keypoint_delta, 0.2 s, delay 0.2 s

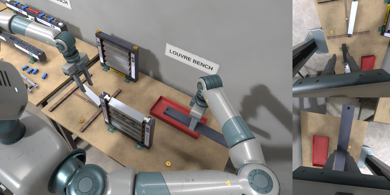R 241 818 499, 0 100 0, -54 -1 -84, 39. L -275 837 722, 20 97 -13, 53 0 85, 42. Base. Camera 1902, 3 79 62, 100 -3 0

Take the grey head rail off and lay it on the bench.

R511611496497499491507499508 L560472482517495489517495490 B500500500
